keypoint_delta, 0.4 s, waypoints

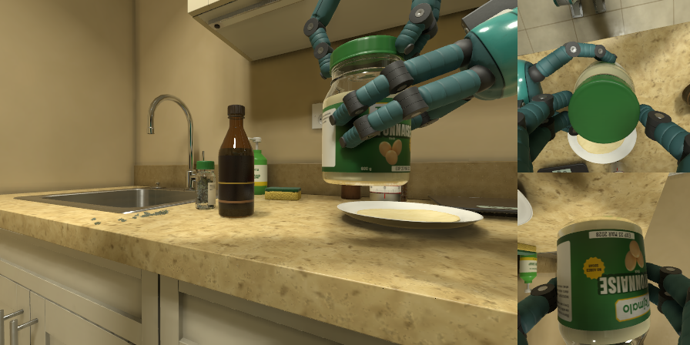R 113 -41 255, -70 40 59, -64 0 -77, 74, tips 0 -47 145, 12 44 147, -12 45 146. L 111 -121 257, 0 100 -1, -75 0 67, 62, tips 0 41 145, 12 -38 147, -12 -39 146. Camera 86, 0 1 100, 100 0 0

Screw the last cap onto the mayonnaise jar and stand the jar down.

R500498499491500489510500512t500530495i500473496m500474496 L500502499512499491489499510t500469492i500525495m500526495
